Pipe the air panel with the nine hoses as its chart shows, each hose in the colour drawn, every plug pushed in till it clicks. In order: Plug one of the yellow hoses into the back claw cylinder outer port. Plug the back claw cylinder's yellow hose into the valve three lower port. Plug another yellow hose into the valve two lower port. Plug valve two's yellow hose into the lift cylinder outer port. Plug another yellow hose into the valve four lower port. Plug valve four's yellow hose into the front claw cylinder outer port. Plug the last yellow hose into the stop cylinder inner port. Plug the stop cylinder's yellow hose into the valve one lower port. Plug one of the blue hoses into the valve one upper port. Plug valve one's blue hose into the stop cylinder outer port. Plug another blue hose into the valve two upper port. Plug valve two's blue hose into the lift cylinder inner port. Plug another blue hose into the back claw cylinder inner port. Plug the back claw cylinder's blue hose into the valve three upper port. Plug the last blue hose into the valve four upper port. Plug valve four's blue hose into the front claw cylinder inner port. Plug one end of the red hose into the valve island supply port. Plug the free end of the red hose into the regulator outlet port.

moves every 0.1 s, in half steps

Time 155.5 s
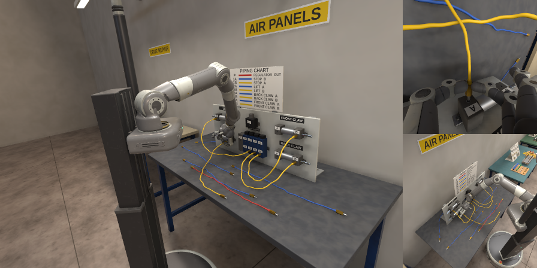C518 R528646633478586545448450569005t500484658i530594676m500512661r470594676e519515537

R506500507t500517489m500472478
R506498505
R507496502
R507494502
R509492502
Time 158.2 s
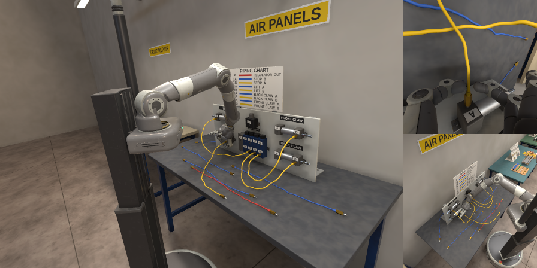C518 R525647632475586544447450568015t500480658i530621660m500518660r470620660e520516537

hold
Rt500505500m500495500
R500500500
Rt500505500
Rt500504500m500495500
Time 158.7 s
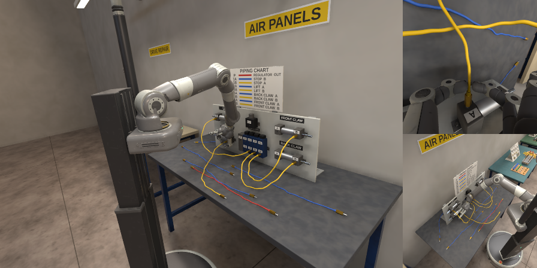C518 R525647632475586544447450568006t500484658i530625657m500513660r470625657e520516537

Rt500504500m500495500
Rt500504500m500495500
Rt500505500m500495500
Rt500500499m500497499
Rt500508495i500498502m500488493r500498501
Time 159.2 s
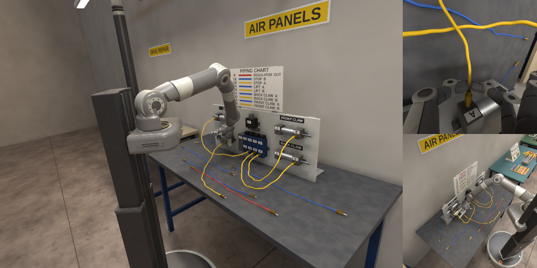C518 R525647632475586544447450568002t500485659i530624657m500511661r470624657e520516537

Rt500514490i500495505m500478485r500495504
Rt500519487i500491507m500472479r500493506
Rt500517488i500491507m500474481r500492506
R502500499t500516489i500492506r500492506
R505500503i500492505m500476483r500492506
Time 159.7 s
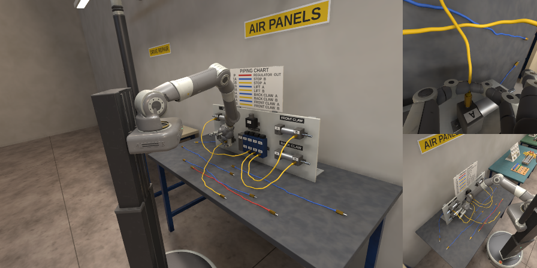C518 R525647632475586544447450568000t500489657i530613666m500507659r470614666e520516537

R508498506i500492505r500492505
R512496507i500492505r500492505
R514496506i500492505r500492505
R517496508i500492505r500492505
R519496509i500494503r500493504
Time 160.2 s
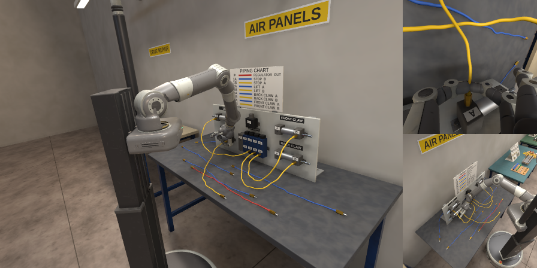C518 R526647633475586544447450569000t500489657i530601674m500507659r470602673e519518537

R520494511i500496502
R522494512
R524494512i500497501r500498501
R524494512
hold
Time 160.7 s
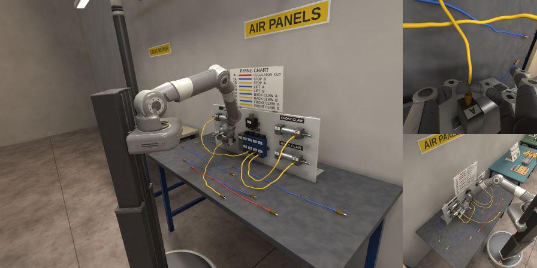C518 R527647634475586544448450569000t500489657i530596676m500507659r470598675e519518538

Ri500499500r500499500
hold
Rr500499500
Rt500515490r500499500
R512496507t500508494i500509496m500486490r500508496
R507498504t500496498i500520489m500503498r500519489
R502500501t500488501i500528482m500515501r500522486
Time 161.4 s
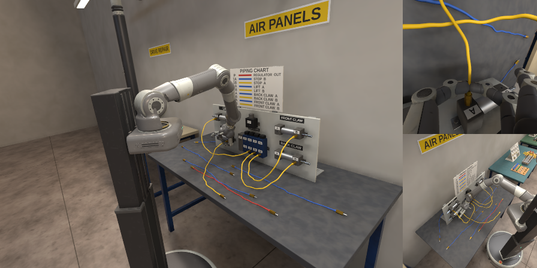C518 R527647633475586544447450569001t500485657i530608669m500510658r470608669e519518537

R499496498t500487502i500521485m500517502r500519487
R502484493t500488501m500514502r500513490
R503474482t500495500m500505501
R509464472496504501500t500499500i500503497e498458486
R510462462495510504500m500498500e495448483
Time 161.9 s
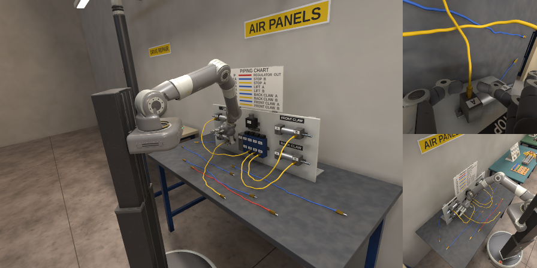C518 R529640629476587544449450571026t500474658i530622659m500524660r470625657e520512535

R504472441491514505500
R498488415487520506500
R493500396484526509500
R490508386482532509500
R487512385479536508500
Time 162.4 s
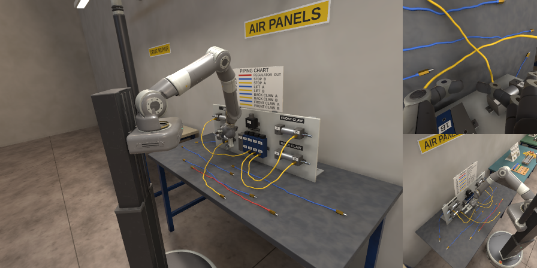C518 R527639602480591537472458587024t500475658i530622659m500522660r470625657e519497525

R484516382476540509500
R483516382476542509500
R483516382477544507500
R480516381476546505500
R480516381476548505500
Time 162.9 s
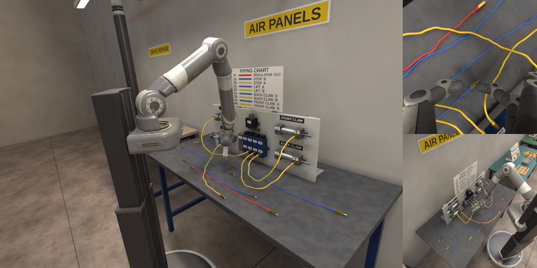C518 R522644569488596524516478596024t500475658i530622659m500522660r470625657e516486520

R480518381478548504500
R482518380478548502500
R482516380479546500500
R480516381481544499500
R480518381483542499500
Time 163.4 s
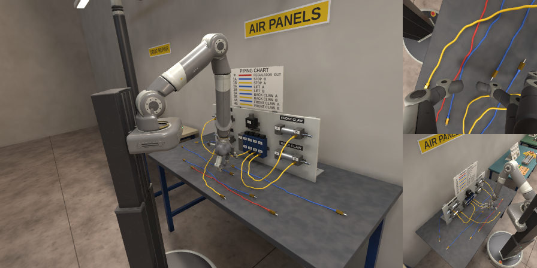C518 R517649535494599511558494582024t500475658i530622659m500522660r470625657e516482514

R482518380484540496500
R480518381486536496500e531514435
R481518385489532497500e534518422
R483516399491524496500e528520423
R486512423493516498500e519516436
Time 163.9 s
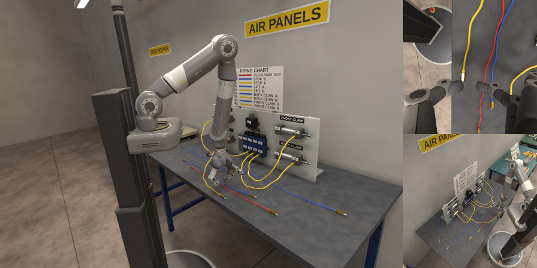C518 R512653504499600502579500561024t500475658i530622659m500522660r470625657e524486494

R493506460e509510468
R499502490e503502495
Re500500506
hold
hold
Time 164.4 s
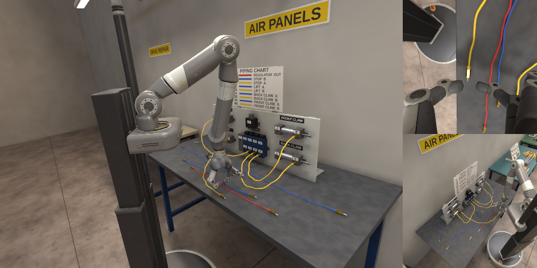C518 R511654501500600500580500560024t500475658i530622659m500522660r470625657e526488489

R493530504500502500500
R488560510498504499500
R490564509498504499500
R493554506
R496542501
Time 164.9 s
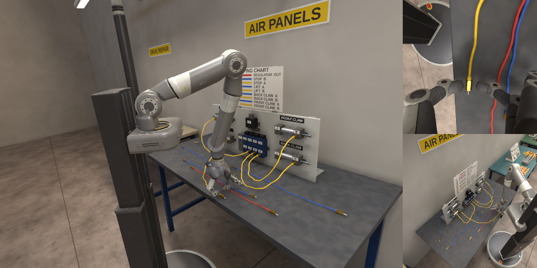C518 R509668503500600499582501558024t500475658i530622659m500522660r470625657e532502490

R498532501e514540483
R500518500e508522485
Re503506495
hold
hold
hold
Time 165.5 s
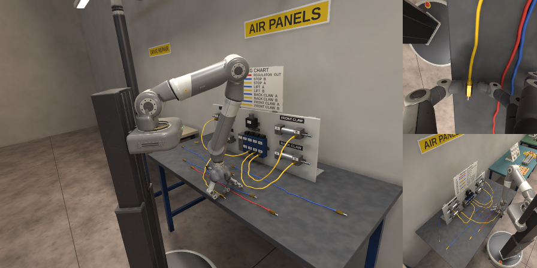C518 R509671503500600499582500558024t500475658i530622659m500522660r470625657e534508488

Rt500504500i500502498m500495500
hold
Rt500504500m500495500
Rt500504500m500495500
Rm500495500
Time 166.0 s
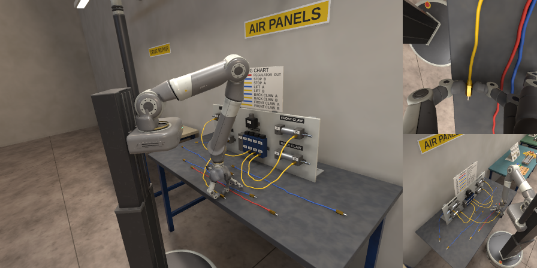C518 R509671503500600499582500558013t500480658i530621660m500516660r470625657e534508488

Rt500504500m500495500
Rt500504500m500495500
Rt500504500m500495500
Rt500500499m500499499
Rt500506495i500501499m500489493r500498502
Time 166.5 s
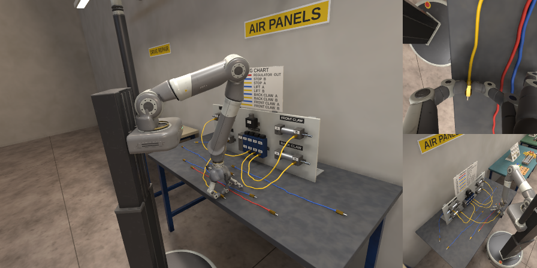C518 R509671503500600499582500558007t500482659i530621660m500512661r470625657e534508488

Rt500512491i500498502m500480485r500494505
Rt500517488i500494505m500473480r500491508
Rt500517489i500492506r500492507
Rt500518489i500492506m500472481r500492506
Ri500493505r500492506
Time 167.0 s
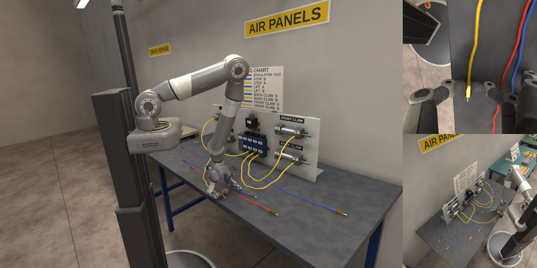C518 R509671503500600500582500558005t500483658i530614666m500511660r470613667e534508488

Ri500493505r500494504
hold
Rt500519488m500471479r500497502
Ri500497502
hold
hold
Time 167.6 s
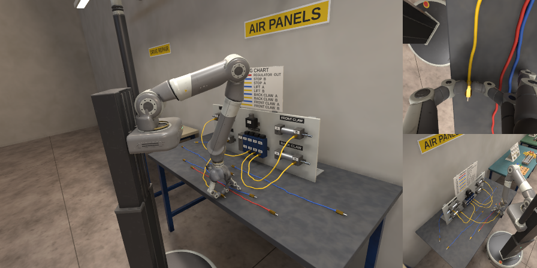C518 R510671503501600500582499558005t500483658i530610669m500512661r470609670e534508487

R498486499
R498468501499498502500
R502454508498492501500
R504448520498488501500t500519488i500498501
R515450546499480498500
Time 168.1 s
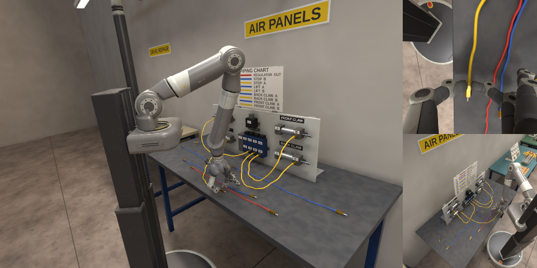C518 R510662505501600499578500562005t500483658i530607671m500512661r470606672e530497493

R524456570499472496500
R528464581497466497500i500497502e443452612
R526470584497464497500e437462612
R526474582496462495500e428470612
R527476580496462495500e423476608
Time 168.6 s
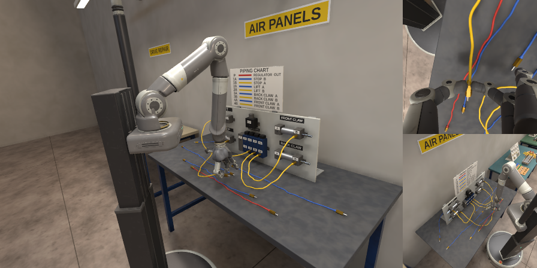C518 R517652526505600499555498584005t500484659i530604673m500512661r470606672e514484521

R527478578494462495500i500500499e419484601
R527478578494460495500e417490593
R527476580494458495500i500499500e418494582
R527476580494458493500i500495502e424498568
R535476592492450494500i500494503e421506566
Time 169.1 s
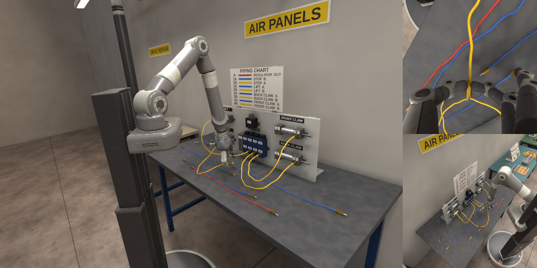C518 R525646548510599497519501598005t500484659i530602673m500512661r470606672e493481544

R539476605490444495500e427516563
R544482608490444493500i500495502e441524557
R547488605490446493500e458534548
R551494604490450495500e474542541
R555500603491454496500e487548535
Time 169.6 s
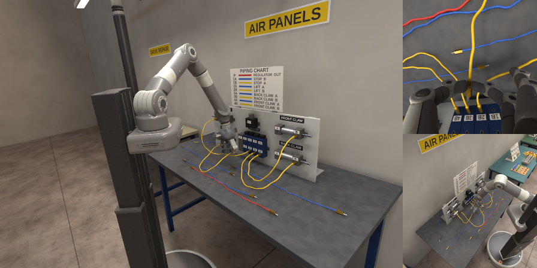C518 R538641577517598494467511594005t500484659i530594676m500512661r470606672e479489559

R552510593493460496500e501556531
R548520580494468495500
R536530554497478497500
R527540528498484499500
R520542511499490498500
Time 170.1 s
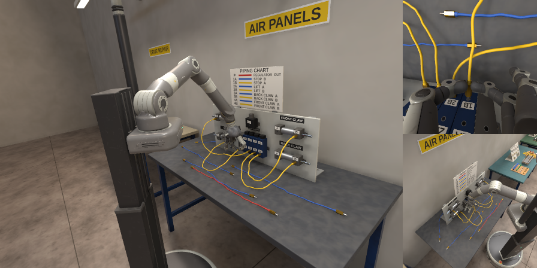C518 R550648596521598493442518580005t500484659i530594676m500512661r470606672e482505565

R515536502
R508522498
hold
hold
hold
